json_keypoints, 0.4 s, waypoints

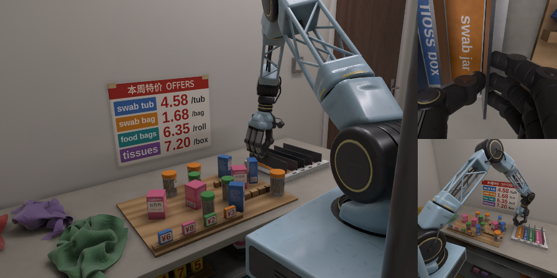R 697 -368 77, 5 11 -99, 4 99 11, 0, tips 0 -12 175, 30 9 177, 0 9 178, -30 8 178. Camera -156 552 499, 76 -58 -28, -61 -79 -4
{"arm": {"points": [690.9, -381.1, 196.4, 696.6, -377.6, 76.2, 697.5, -357.8, 78.5], "thumb": [0.0, -12.5, 175.0], "index": [30.3, 9.4, 177.4], "middle": [0.0, 8.7, 178.0], "ring": [-30.3, 8.4, 177.5]}}

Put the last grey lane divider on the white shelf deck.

{"arm": {"points": [690.3, -381.0, 190.2, 694.4, -377.6, 69.9, 695.4, -357.5, 72.2], "thumb": [0.0, 8.8, 164.1], "index": [30.3, -1.3, 172.7], "middle": [0.0, -4.0, 172.9], "ring": [-30.3, -3.0, 172.1]}}
